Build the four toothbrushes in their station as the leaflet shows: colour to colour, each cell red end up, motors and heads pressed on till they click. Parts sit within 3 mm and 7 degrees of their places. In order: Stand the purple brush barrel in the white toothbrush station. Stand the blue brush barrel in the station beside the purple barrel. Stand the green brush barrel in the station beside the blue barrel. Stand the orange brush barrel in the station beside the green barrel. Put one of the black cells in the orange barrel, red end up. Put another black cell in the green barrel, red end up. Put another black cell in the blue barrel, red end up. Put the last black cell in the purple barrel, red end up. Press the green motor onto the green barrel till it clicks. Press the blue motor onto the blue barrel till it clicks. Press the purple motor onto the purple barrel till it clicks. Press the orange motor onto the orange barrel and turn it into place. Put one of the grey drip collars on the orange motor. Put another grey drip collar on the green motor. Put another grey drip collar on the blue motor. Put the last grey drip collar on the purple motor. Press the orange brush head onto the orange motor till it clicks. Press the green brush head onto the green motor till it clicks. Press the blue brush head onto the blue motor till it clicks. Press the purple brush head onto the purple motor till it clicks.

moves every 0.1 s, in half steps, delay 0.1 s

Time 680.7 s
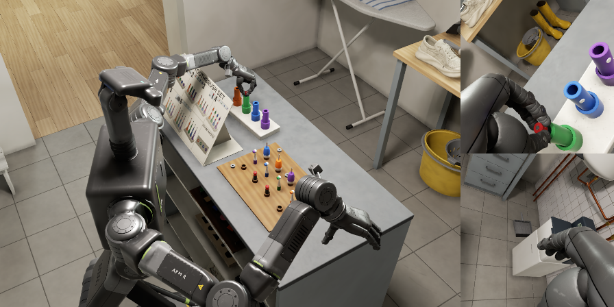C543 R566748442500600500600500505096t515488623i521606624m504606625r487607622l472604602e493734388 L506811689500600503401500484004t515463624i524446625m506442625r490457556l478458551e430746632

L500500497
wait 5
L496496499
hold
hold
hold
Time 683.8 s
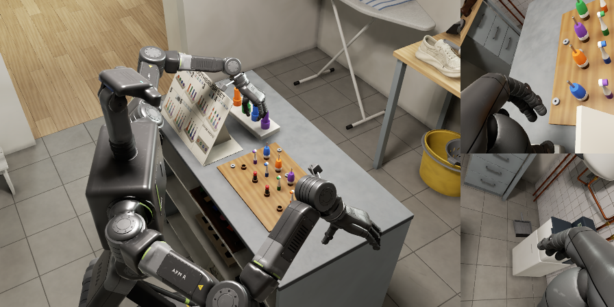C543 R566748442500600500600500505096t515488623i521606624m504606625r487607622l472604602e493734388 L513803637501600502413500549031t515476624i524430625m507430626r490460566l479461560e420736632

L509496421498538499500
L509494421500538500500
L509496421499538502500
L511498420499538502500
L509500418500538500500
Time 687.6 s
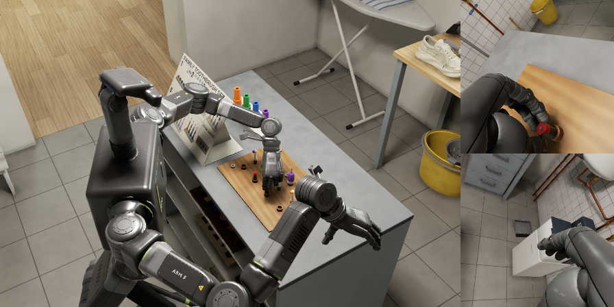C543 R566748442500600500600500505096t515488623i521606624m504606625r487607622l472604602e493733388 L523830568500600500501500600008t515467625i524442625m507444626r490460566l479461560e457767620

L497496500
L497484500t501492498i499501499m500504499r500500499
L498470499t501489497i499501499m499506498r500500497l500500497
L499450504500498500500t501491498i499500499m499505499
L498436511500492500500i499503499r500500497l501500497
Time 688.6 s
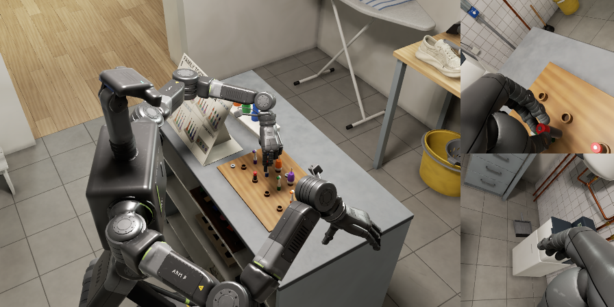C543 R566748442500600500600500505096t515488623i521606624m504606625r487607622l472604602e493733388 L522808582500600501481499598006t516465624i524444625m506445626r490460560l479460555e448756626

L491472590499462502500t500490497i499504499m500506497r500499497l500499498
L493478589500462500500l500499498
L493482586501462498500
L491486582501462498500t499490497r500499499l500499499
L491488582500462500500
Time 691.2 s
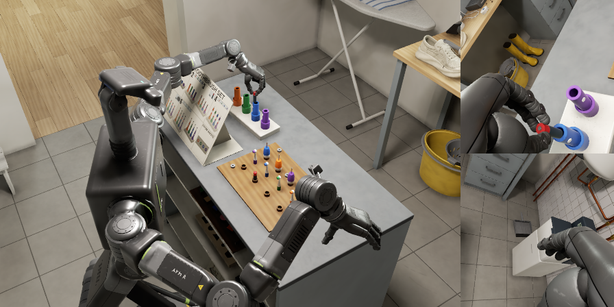C543 R566748442500600500600500505096t515488623i521606624m504606625r487607622l472604602e493734388 L515801677500600500401500510005t515465624i524444625m506445626r489457556l478458551e433746631

hold
L498496496
Lm499509495
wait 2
L501498496507500501500
L504498493513500500500
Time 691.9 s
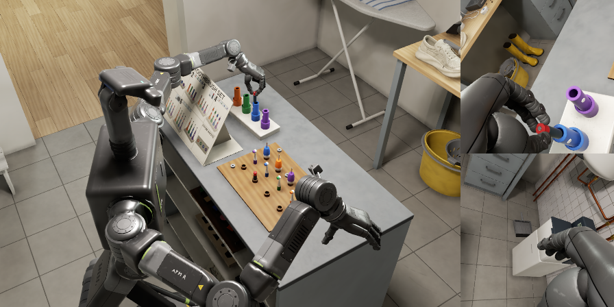C543 R566748442500600500600500505096t515488623i521606624m504606625r487607622l472604602e493734388 L515801676500600500401500510005t515465624i524444625m506445625r489457556l478458551e433746631

L504500493
hold
L498504499
L498506499
L497508497t499489497i499504499
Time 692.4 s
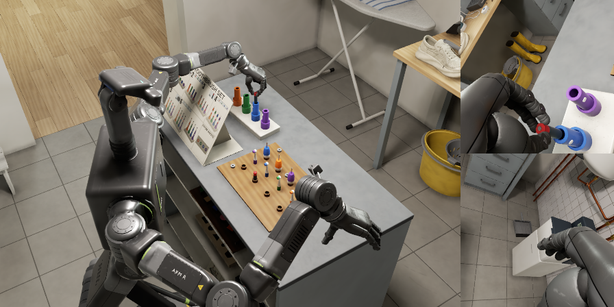C543 R566748442500600500600500505096t515488623i521606624m504606625r487607622l472604602e493734388 L516802676500600505401499510005t515465624i524444625m506445625r489457556l478458551e432745632

L497504497
L497500497
hold
hold
hold
L498510499
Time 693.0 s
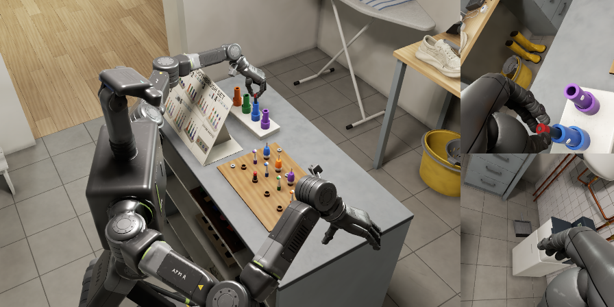C543 R566748442500600500600500505096t515488623i521606624m504606625r487607622l472604602e493734388 L515804676500600505401499510005t515465624i523444625m506445625r489457556l478458551e432746632

L498524499
L500528497
L500522497
L497516497e503498500
L497512497
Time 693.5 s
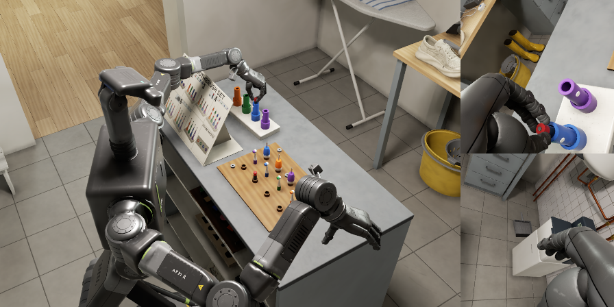C543 R566748442500600500600500505096t515488623i521606624m504606625r487607622l472604602e493734388 L516810676500600505401499510005t515465624i523444625m506445625r489457556l478458551e433748631

L498504499
hold
hold
hold
Lt499494498i500502499m500505498
L497494497t500501500i500501500m500501500
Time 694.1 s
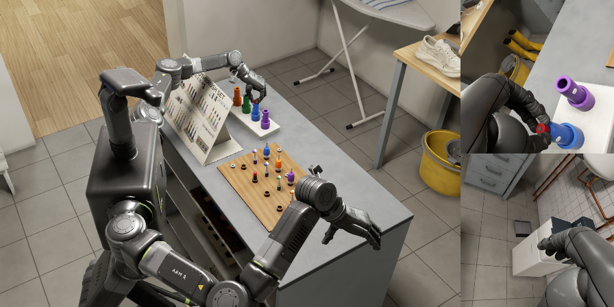C543 R566748442500600500600500505096t515488623i521606624m504606625r487607622l472604602e493734388 L516812676500600505401499510005t515465624i523444625m506445625r489457556l478458551e433747631

Li500499500m500499500
L497494497t500501500i500498500m500498500
L498492499t500501500i500497500m500497500
L500486497t500503500i500497500m500497500
L501472493t500508500i500491500m500490500r500500503l500501501
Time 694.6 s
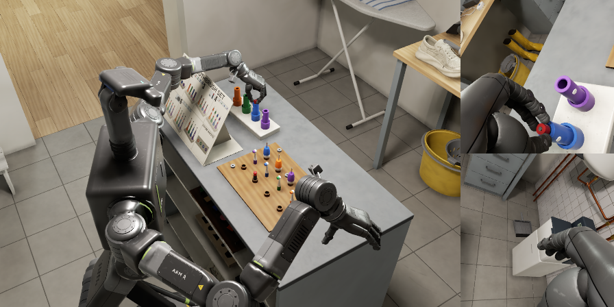C543 R566748442500600500600500505096t515488623i521606624m504606625r487607622l472604602e493734388 L516811676500600505401499510010t515467625i524442625m506443626r489457556l478458551e433747631

L503460484t500509500i500489500m500488500r500501504l501502505
L514468459500504500500r500502507l500501504
L527486431500508500500i500495500l500501503
L535502409500512500500r500499503l500500502
L537508398499518502500r500500502
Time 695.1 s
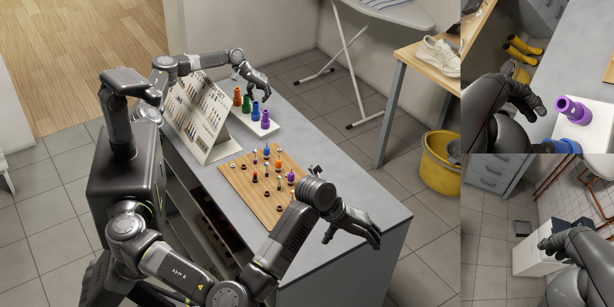C543 R566748442500600500600500505096t515488623i521606624m504606625r487607622l472604602e493734388 L519805668500600505401499513031t515477625i524431625m506430626r490459562l478460555e430744632

L534510392497520500500r500500502l501500502
L528510390497522500500r500501503
L518512389497524500500r500500502l501500502
L511510388497524500500r500501501
L501510385496526499500
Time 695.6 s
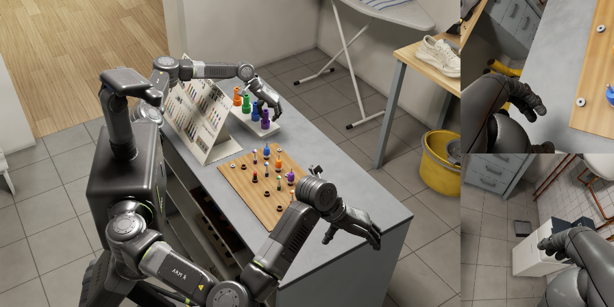C543 R566748442500600500600500505096t515488623i521606624m504606625r487607622l472604602e493734388 L528809637500600504406499533032t514477625i524430625m506430626r490459566l479460558e431746632

L493510389497526500500l500501501
L479512390497524500500
L469512392497524500500
L456512394497524500500
L451512400497522500500
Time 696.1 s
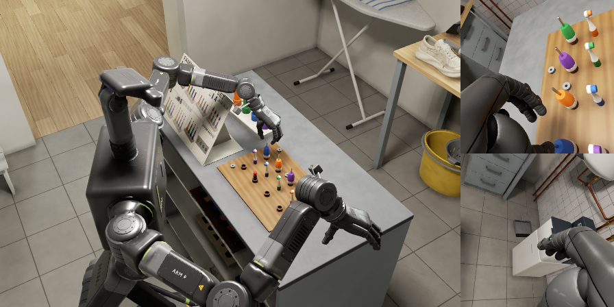C543 R566748442500600500600500505096t515488623i521606624m504606625r487607622l472604602e493734389 L524813608500600502416499554032t514477625i524430625m506430626r490460566l478461560e430745632

L450516410497516500500
L456522423499514502500
L466528442499510502500
L477530459497506500500
L488530477
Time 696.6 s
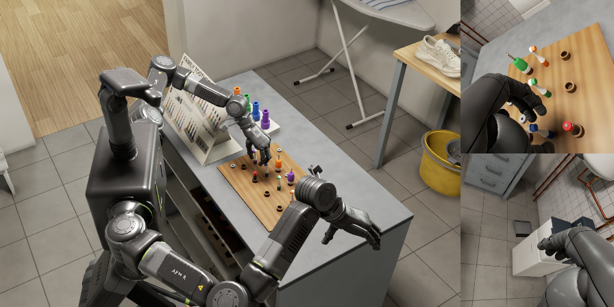C543 R566748442500600500600500505096t515488623i521606624m504606625r487607622l472604602e493734389 L513818589500600501423499564032t514477625i524430625m506430626r490460566l478461560e428745632

L493526489500502500500
L497516495
hold
hold
hold
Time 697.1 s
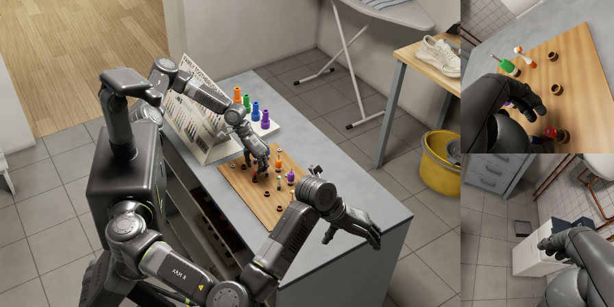C543 R566748442500600500600500505096t515488623i521606624m504606625r487607622l472604602e493734389 L512824586500600500424500565032t514477625i524430625m506430626r490460566l478461560e429747632

L500512500t501494500i500505500m500506500
L499526502
L497530500t500494500i500505500m500506500
L498524499t500495500i500505500m500506500
Lt500495500i500505500m500506500
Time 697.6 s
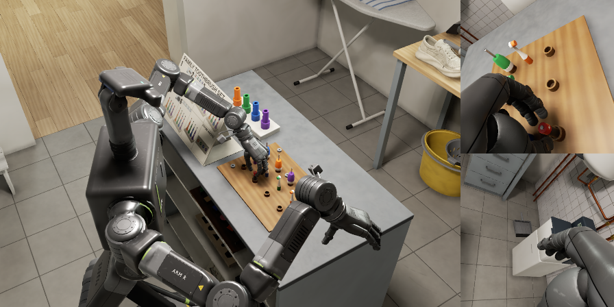C543 R566748442500600500600500505096t515488623i521606624m504606625r487607622l472604602e493734388 L512829586500600500424500565020t515471625i524435625m506436626r490460566l478461560e430749631

L498502499t500495500i500505500m500506500
Lt500495500i500505500m500506499
Lt500495500i500505500m500506499
Lt500494500i500505500m500506500
Lt500497498i500501499m500501499
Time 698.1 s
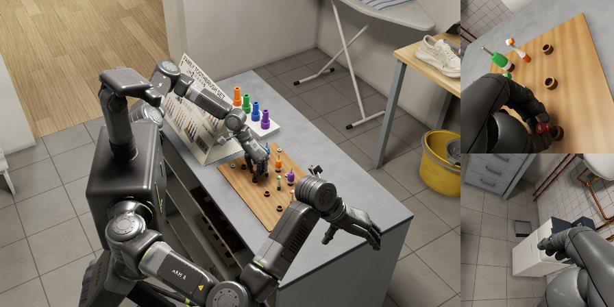C543 R566748442500600500600500505096t515488623i521606624m504606625r487607622l472604602e493734388 L512830586500600500424500565007t515466625i524442626m506445626r490460566l478461560e430750631

Lt500491497i499503499m500502498r500499499l501499499
L497496497t501487495i498505498m500504497r500500497l501500497
L498484499t501486496i498507498m500506497
L500470500t501487496m500507497r500500497l501500497
L499452504500498500500i499508497r500500497l501499497
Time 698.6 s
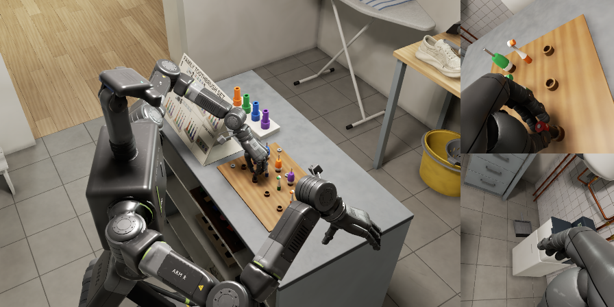C543 R566748442500600500600500505096t515488623i521606624m504606625r487607622l472604602e493734388 L512829587500600500424500565005t515463624i524442626m506444625r490460563l479461557e430749631

L500440513500496500500
L506436536500492500500r500500497l500500498
L510436562500488500500r500499497l500500498
L512444581500484500500
L513452593500480500500
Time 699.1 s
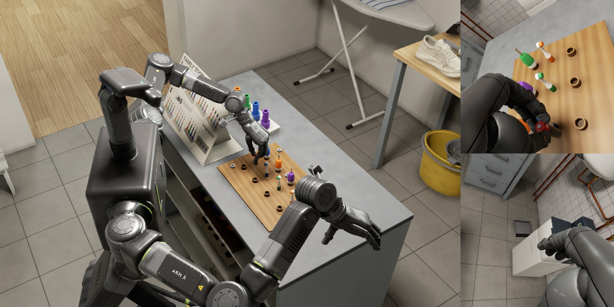C543 R566748442500600500600500505096t515488623i521606624m504606625r487607622l472604602e493734388 L514812599500600500419500558005t515463624i524443625m506445625r490460559l479460553e424741632

L515460600500478500500r500499498l500499498
L515468600500478500500
L516472601500476500500
L516476601501476498500r500499499l500499499
L517478604503476500500
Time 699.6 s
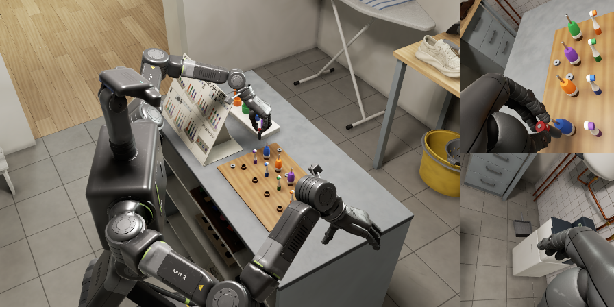C543 R566748442500600500600500505096t515488623i521606624m504606625r487607622l472604602e493734388 L518804626500600499408501540004t515463624i524443625m506445625r490459557l478459551e422738632

L517478604502476501500
L515476600500478500500r499499499
L515476597501482498500
L512480584503486500500
L510486572502488501500e534516497
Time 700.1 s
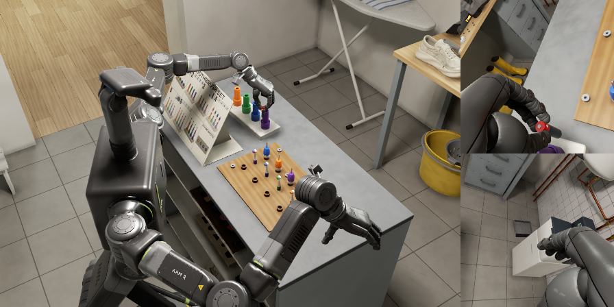C543 R566748443500600500600500505096t515488623i521606624m504606625r487607622l472604602e493734388 L523800651500600499403500524004t515463624i524443625m506445625r490457556l478458551e427742632

L509492555502492501500e532508496
L506498539501496498500e527510496
L503510521
L499516510
hold
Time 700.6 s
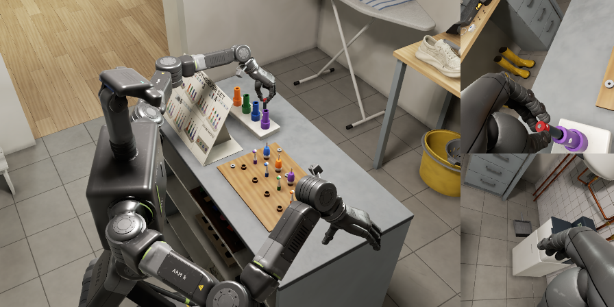C543 R566748442500600500600500505096t515488623i521606624m504606625r487607622l472604602e493734388 L525800662500600499402500519004t515463624i524443625m506445625r490457556l478458551e434746631

hold
hold
L500502497501498498500
L501504498503498497500
L501504498
L500502497
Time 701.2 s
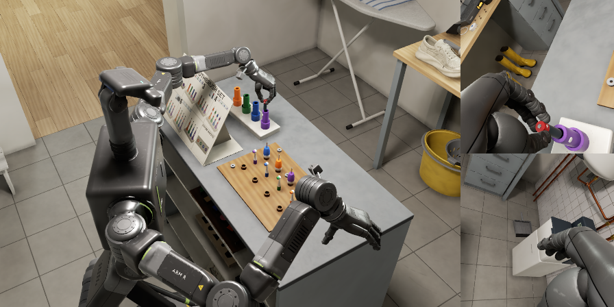C543 R566748442500600500600500505096t515488623i521606624m504606625r487607622l472604602e493734388 L525802663501600501402501518004t515463624i524443625m506445625r490457556l478458551e435746631

L500510497
L498518496t502488496
L497524497
L498526499
L498522499
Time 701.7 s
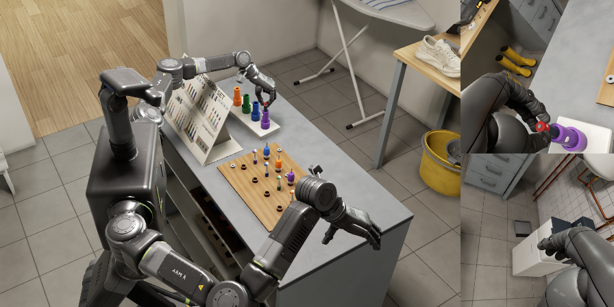C543 R566748442500600500600500505096t515488623i521606624m504606625r487607622l472604602e493734388 L525807662501600501402501518004t516463624i524443625m506445625r490457556l478458551e435747631

L497518497
L497514497
L498510499
L498504499
hold
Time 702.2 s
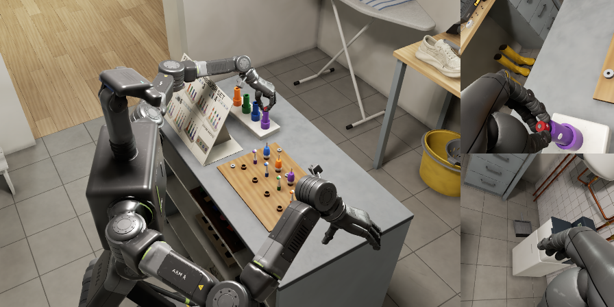C543 R566748442500600500600500505096t515488623i521606624m504606625r487607622l472604602e493734388 L525812663501600501402501518004t516463624i524443625m506445625r490457556l478458551e436749631

L497498497
hold
Lt501491497i498506498m500504498
Lt500497499i499502499m500501499
L498496499t500501500i500499500m500499500
Lt500501500
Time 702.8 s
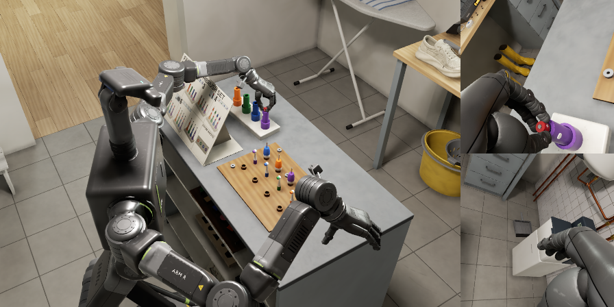C543 R566748442500600500600500505096t515488623i521606624m504606625r487607622l472604602e493734388 L525812663502600501402501518006t516464625i524442625m506445625r490457556l478458551e436749631

L500494497t500502500i500498500m500498500
L498492496t500502500i500498500m500497500
L498486496t500505500i500494500m500492500r500501501l500501501
L498472496t500510500i500490500m500488500r501503503l501503503
L500460487t500514500i500486500m500484500r500502506l500501504
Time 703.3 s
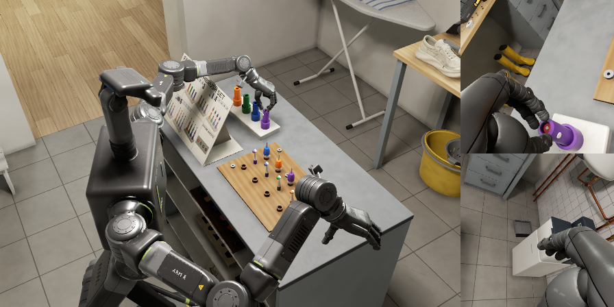C543 R566748442500600500600500505096t515488623i521606624m504606625r487607622l472604602e493734388 L525811662501600501402501518016t516469625i524437626m506439625r490458556l478459551e436749631

L510466461t499517500i499484500m500483500l501501503
L520482433t499514500i499486500m500486500r500500503l501500506
L527496410r500500502l501501504
L529500401m500496500r500500502l500500504
L530502397i500499500r500500502
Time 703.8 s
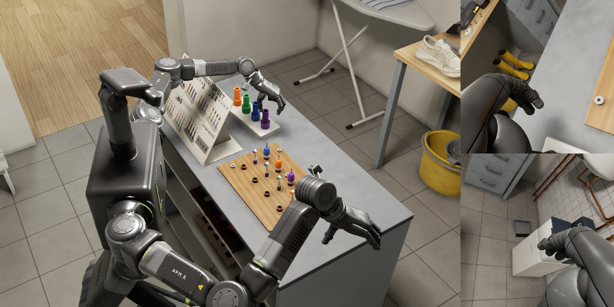C543 R566748442500600500600500505096t515488623i521606624m504606625r487607622l472604602e493734388 L531806645501600501402501518056t515489625i523417626m506418625r490460563l479461558e433746631

L532504395r500500502
L531504393r500500502
L531504393r500500502
L533504394
L533504394499502502500e542518488
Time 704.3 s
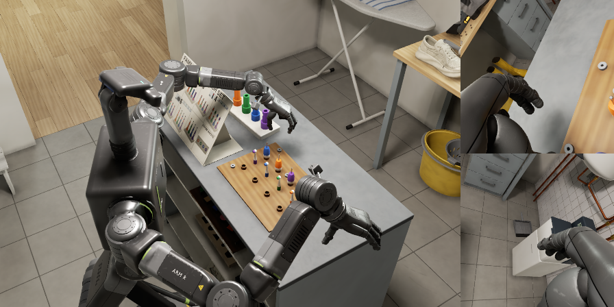C543 R566748442500600500600500505096t515488623i521606624m504606625r487607622l472604602e493734389 L540808617501600501402501518057t515489625i523417626m506417625r490460566l478461559e439750630

L530502394e546516486
L532502395
L530504394
L532502395
L530504397
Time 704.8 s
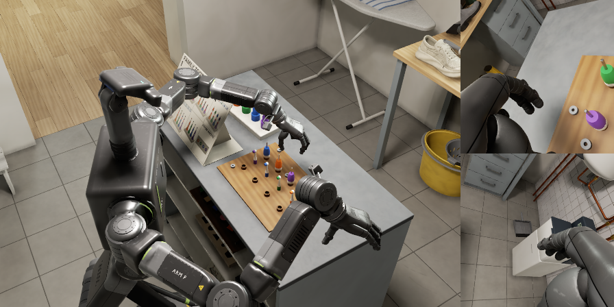C543 R566748442500600500600500505096t515488623i521606624m504606625r487607622l472604602e493734388 L549809590501600500402500519057t515489625i523417626m506417625r490460566l478461559e453756625

L529504398
L527504407500500500500
L523504417e554516465
L519506437
L513508454
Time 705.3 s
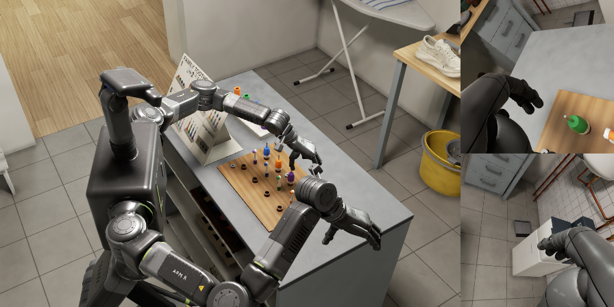C543 R566748442500600500600500505096t515488623i521606624m504606625r487607622l472604602e493734388 L556811568500600500402500519057t515489625i523417626m506417625r490460566l478461559e465761617

L506516471
L500520484
L500514494
hold
hold
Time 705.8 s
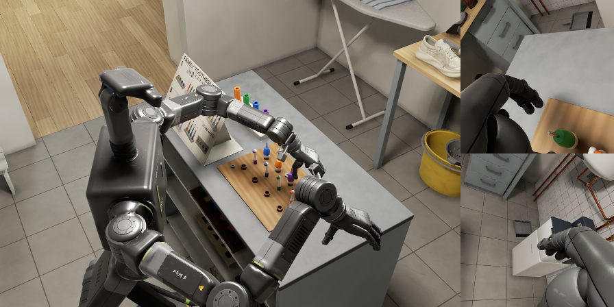C543 R566748442500600500600500505096t515488623i521606624m504606625r487607622l472604602e493734388 L557815563500600500402500519057t515489625i523417626m506417625r490460566l478461559e469764613

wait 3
L497498500
hold
L497498500
hold
hold
L497516500t500498500i500502500m500503500
L496534502t500496500i500505500m500505500
L497546500m500505500
L498548499t500496500i500505500m500505500
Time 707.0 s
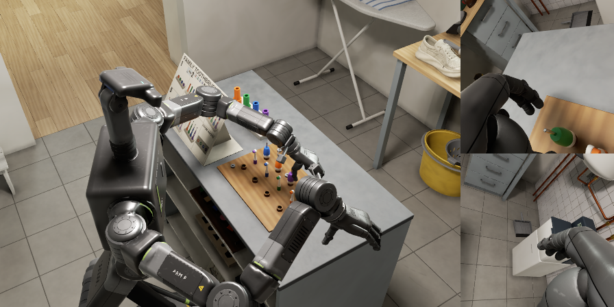C543 R566748442500600500600500505096t515488623i521606624m504606625r487607622l472604602e493734388 L557820563500600500402500519051t515487625i523420626m506421625r490460566l478461559e468767613

L498550499t500496500i500505500m500505500
L497546500t500496500i500505500m500505500
L497536500t500496500i500506500m500505500
L497526500t500495500i500506500m500505500
L498512499t500495500i500506500m500505500
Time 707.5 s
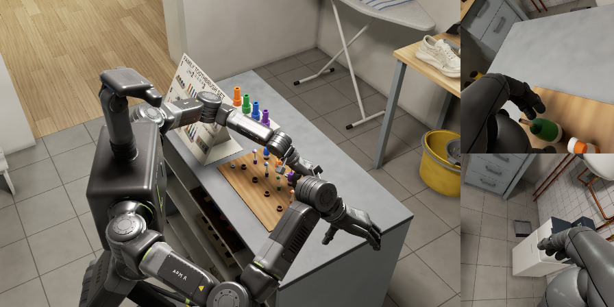C543 R566748442500600500600500505096t515488623i521606624m504606625r487607622l472604602e493734388 L557831563500600500402500519040t515482625i523427626m506427625r490460566l478461559e468771611

Lt500495500i500506500m500505500
Lt500494500i500506500m500505500
Lt500494500i500506500m500505500
L497498500t500494500i500506500m500505500
Lt500499500i500501500m500505500
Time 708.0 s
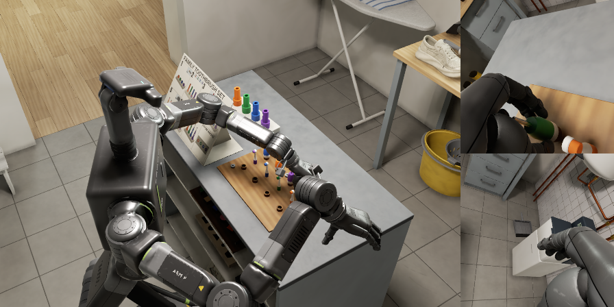C543 R566748442500600500600500505096t515488623i521606624m504606625r487607622l472604602e493734388 L557833563500600500402500519024t515474625i524436626m506435625r490460566l478461559e468772611

Lm500505500
L497496500t501493498i500505498m500502499
L497484500t501487497i499508498m500503498r500500498l501500498
L497468500t501485496i499508498m500504497r500500497
L497448503500498500500l501500497
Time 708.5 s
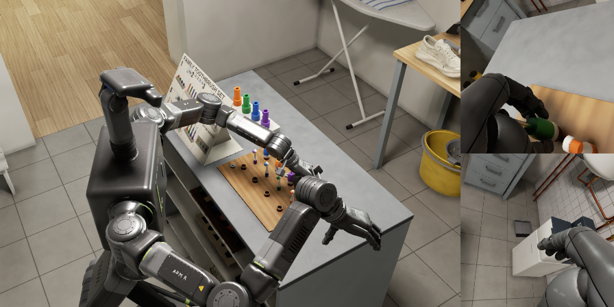C543 R566748442500600500600500505096t515488623i521606624m504606625r487607622l472604602e493734388 L557832563500600500402500519020t515473625i524437626m506438626r490460566l479461559e468772611

L496432507i499508498m499505498r500500497e501468514
L490418523500496500500t502487497m499506498r500500497l501500498e492458525
L482410540500496500500l500500498
L472420560499494502500t503486496i498509497r500500497l500500498
L466428579500494500500t503484496i498510497m500507497l500500498
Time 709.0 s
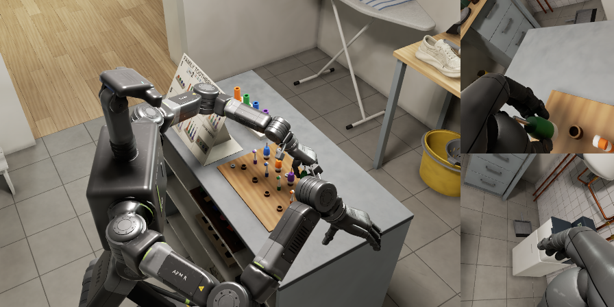C543 R566748442500600500600500505096t515488623i521606624m504606625r487607622l472604602e493734388 L555815568500600500401500516019t514472624i525438626m506438625r490460561l479461555e465763616

L462446591500494500500t503483495r500499497l500499498
L459456597500492500500l500499498
L458468601499492502500r500499498l500499498
L458476601499492502500r500499498
L457484603500492500500
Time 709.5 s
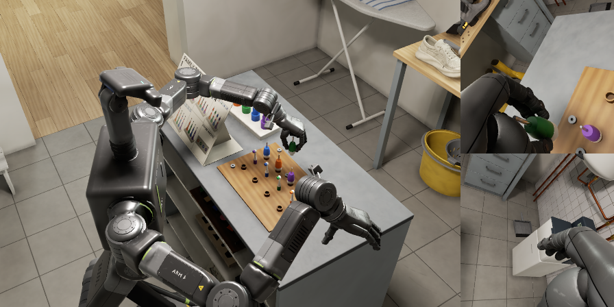C543 R566748442500600500600500505096t515488623i521606624m504606625r487607622l472604602e493734388 L544800595500600500400500509019t515472624i524438626m506438625r490459557l478459552e446751628

L456488604502490501500
L455492601502490501500r499498499l500499499
L457496603500490500500
L456498604500490500500
L456500604500490500500
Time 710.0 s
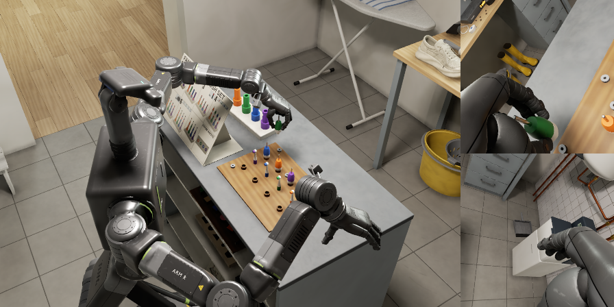C543 R566748442500600500600500505096t515488623i521606624m504606625r487607622l472604602e493734388 L533799623500600500400500500019t515472624i524438626m506438625r490457556l478458551e430743632

L457500603500492500500
L456500604502492501500
L455498601500490500500
L455498601501490498500
L457498603501492498500
